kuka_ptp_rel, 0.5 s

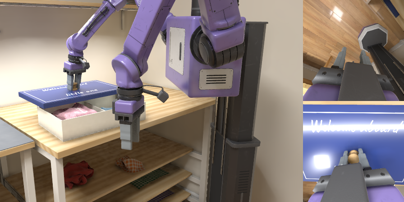R joints 144 29 0 103 -38 -43 75, 518 -394 142, 14 -13 -98, -70 -71 0, 31. L joints 161 27 2 144 -53 -35 32, 318 255 131, 0 0 -100, -46 -89 0, 45. Torso joints 772. Base. Camera 397 998 455, -17 -95 -27, -98 18 1

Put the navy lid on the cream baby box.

R: PTP_REL {A1 2.39, A2 -2.60, A3 -0.12, A4 5.73, A5 -1.38, A6 2.21, A7 4.79}
R: GRIP(21.7)
L: PTP_REL {A1 -0.10, A2 -0.04, A3 -0.01, A4 -0.02, A5 -0.10, A6 0.10, A7 0.03}
